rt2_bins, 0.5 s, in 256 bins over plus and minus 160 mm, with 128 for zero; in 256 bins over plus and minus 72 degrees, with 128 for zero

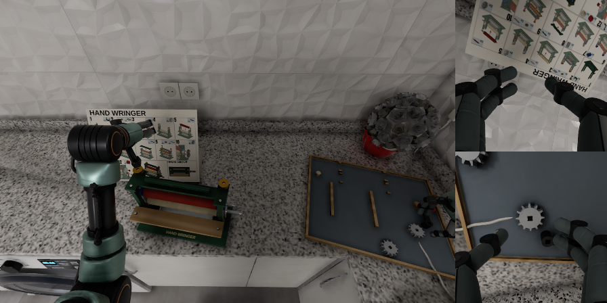R 410 -656 90, 0 0 -100, 98 -18 0, 56, tips 0 -37 146, 12 36 147, -12 36 146. L 585 266 323, 78 8 -62, -27 94 -22, 34, tips 0 26 145, 12 -25 147, -12 -25 147. Base. Head 0 49. Camera 128 2 757, 66 0 -75, 0 -100 0

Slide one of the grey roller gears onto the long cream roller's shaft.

0 129 127 127 128 128 128 141 128 128 128 128 128 128 128 128 128 129 126 128 128 128 128 186 128 128 128 128 128 128 128 128 128 128 128 128 128 128
